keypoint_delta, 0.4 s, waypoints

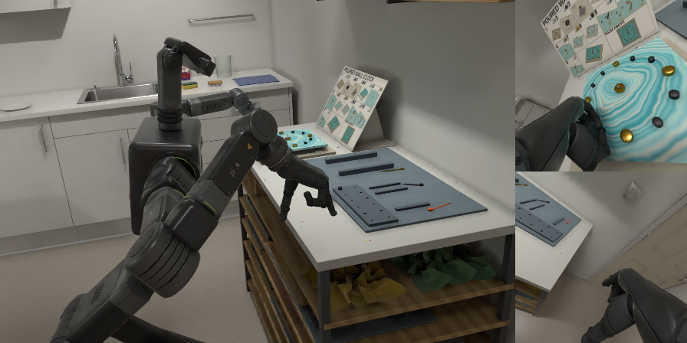R 76 459 939, 0 100 0, 100 0 9, 65, tips 15 -9 124, 15 99 126, 7 44 74, -10 40 66, -21 39 60. L -11 612 1962, 1 100 0, -81 1 -59, 2, tips 18 -34 106, 19 -57 107, 7 -45 63, -10 -43 56, -22 -42 51. Base. Camera 645, -3 36 93, 100 7 0

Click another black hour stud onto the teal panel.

R501500500503500501494500500t500500500i500504499m500500499r500500499l500500500 L500499501503500501496500496t500494498i501508496m500500500r500500500l501501501 B500499500
